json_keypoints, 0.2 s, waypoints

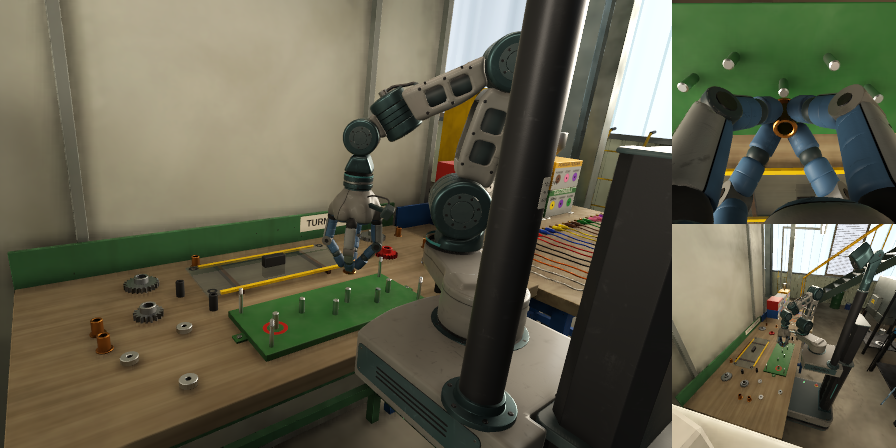R 345 57 112, 1 1 -100, 71 71 2, 14, tips 0 -15 157, 17 0 157, 0 17 157, -16 0 157. Base. Camera -292 566 443, 77 -56 -30, -57 -82 6
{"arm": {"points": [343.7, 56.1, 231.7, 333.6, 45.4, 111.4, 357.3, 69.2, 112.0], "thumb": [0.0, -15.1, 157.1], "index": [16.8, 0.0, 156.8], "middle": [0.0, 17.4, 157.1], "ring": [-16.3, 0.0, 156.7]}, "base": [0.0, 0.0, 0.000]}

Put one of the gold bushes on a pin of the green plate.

{"arm": {"points": [344.2, 57.0, 195.7, 338.3, 50.5, 75.6, 352.6, 64.8, 75.8], "thumb": [0.0, -4.1, 152.1], "index": [-0.2, 1.0, 147.8], "middle": [0.0, -0.4, 147.7], "ring": [-0.3, 1.0, 148.7]}, "base": [0.3, 0.0, 0.000]}
